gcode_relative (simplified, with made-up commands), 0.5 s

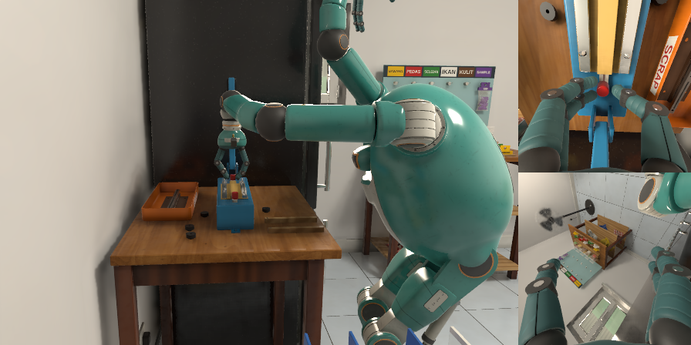R 119 -243 624, -49 -50 -71, 70 26 -66, 126, tips 0 -75 146, 12 74 147, -12 74 147. L 567 -19 97, 0 0 -100, 97 23 0, 20, tips 0 19 145, 12 -18 146, -12 -18 147. Base. Camera 307 1211 381, 13 -97 -21, -99 -14 1

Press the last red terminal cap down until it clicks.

T2 G91 G1 X-14.4 Y-3.5 Z16.8 A0.0 B0.0 C0.0 S21.4
T2 M100 (thumb) 0.0 1.4 0.0
